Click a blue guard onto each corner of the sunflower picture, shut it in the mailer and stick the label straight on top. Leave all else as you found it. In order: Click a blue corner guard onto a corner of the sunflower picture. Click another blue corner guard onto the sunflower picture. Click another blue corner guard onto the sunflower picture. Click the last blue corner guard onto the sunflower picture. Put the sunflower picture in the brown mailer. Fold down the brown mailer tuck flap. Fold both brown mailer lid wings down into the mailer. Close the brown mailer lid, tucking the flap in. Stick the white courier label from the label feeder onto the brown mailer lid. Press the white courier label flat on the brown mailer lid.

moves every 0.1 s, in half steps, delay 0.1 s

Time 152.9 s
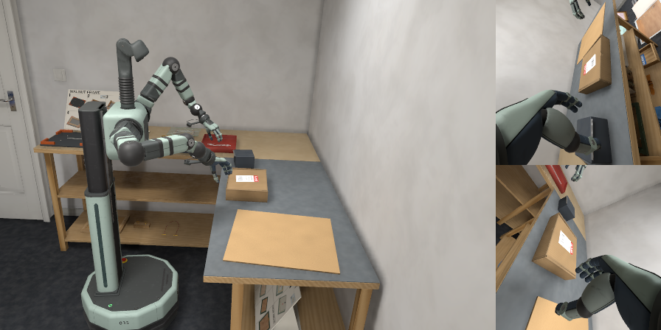C522 R481668616534594500548482586060t513503604i518576605m503576605r489576602e406618546 L464668745533594509431517570060t512497605i520424605m505425605r491466555e402569749

hold
hold
L498498501
hold
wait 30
done
